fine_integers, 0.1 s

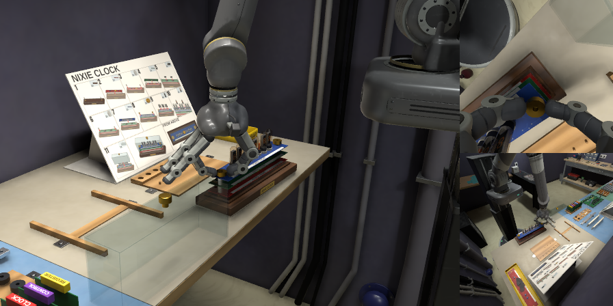R 452 101 86, 0 0 -100, 85 52 0, 21, tips 0 -24 158, 30 124 157, 0 20 160, -30 123 159. Base. Camera 136 1078 541, 27 -89 -36, -95 -30 3
45162,10081,8637,15356,27390,35,2124,0,-2429,15834,3034,12446,15725,0,2025,16036,-3034,12307,15853,0,0,0

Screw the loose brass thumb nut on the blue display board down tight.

45286,10101,8621,14996,27589,33,368,0,-1629,15434,3034,11946,16125,0,725,15336,-3034,11908,16153,-2,0,-2
